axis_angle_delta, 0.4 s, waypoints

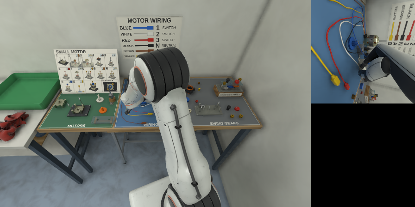R 642 -126 40, -7 -74 -67, 99 -13 4, 0, tips 20 52 177, 23 79 179, 9 64 90, -14 60 80, -31 59 73. Base. Camera 18 129 717, 64 -24 -73, -35 -94 0

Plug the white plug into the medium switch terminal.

position: 2.6 2.6 7.1; rotation: 0.99 -0.11 0.04 14.5; thumb: 0.3 1.4 -0.4; index: 0.3 -1.6 -0.5; middle: 0.0 0.0 -0.1; ring: 0.0 0.2 -0.2; little: 0.1 0.0 0.0
base: 0.0 0.0 0.0
